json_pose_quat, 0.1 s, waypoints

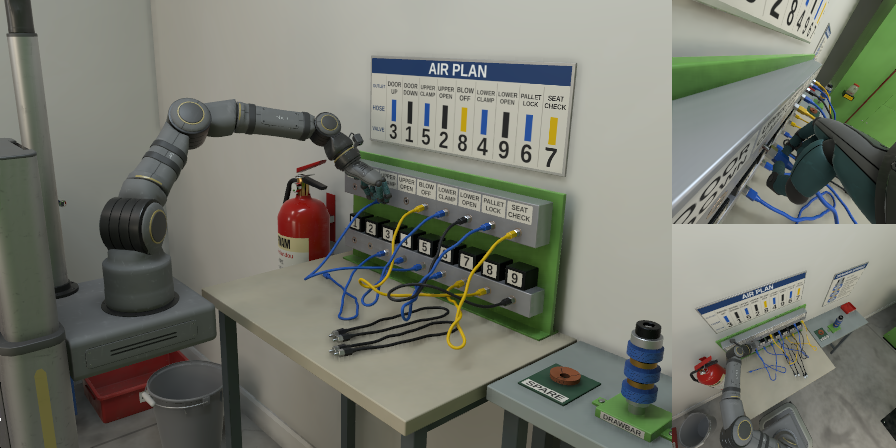R 617 -79 1046, 37 1 -93, 3 -100 0, 3, tips 16 28 90, 15 47 91, 6 38 52. Base. Camera -356 -1190 1426, 58 77 -28, 80 -60 0
{"arm": {"position": [0.617, -0.079, 1.046], "rotation": [0.002, -0.982, -0.017, -0.188], "gripper": 0.003, "thumb": [0.016, 0.028, 0.090], "index": [0.015, 0.047, 0.091], "middle": [0.006, 0.038, 0.052]}, "base": [0.000, 0.000, 0.000]}

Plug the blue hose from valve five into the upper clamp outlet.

{"arm": {"position": [0.618, -0.079, 1.048], "rotation": [0.002, -0.982, -0.016, -0.190], "gripper": 0.000, "thumb": [0.020, 0.051, 0.075], "index": [0.021, 0.027, 0.075], "middle": [0.006, 0.039, 0.052]}, "base": [0.000, 0.001, 0.000]}
